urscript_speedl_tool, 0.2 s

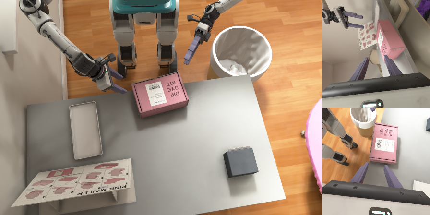R -152 1141 513, 41 90 10, 28 -2 -96, 60. L 144 1166 652, -46 22 -86, 8 98 21, 60. Base. Camera 2083, 2 94 33, 100 -2 0

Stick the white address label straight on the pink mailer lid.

speedl(in_tool([0.000, 0.000, 0.000, 0.00, 0.00, 0.00]), a=5) # right
rq_move(136) # right
speedl(in_tool([-0.087, -0.044, -0.111, -0.09, 0.31, 0.10]), a=5) # left
rq_move(135) # left
set_base([0.000, 0.000, 0.00])
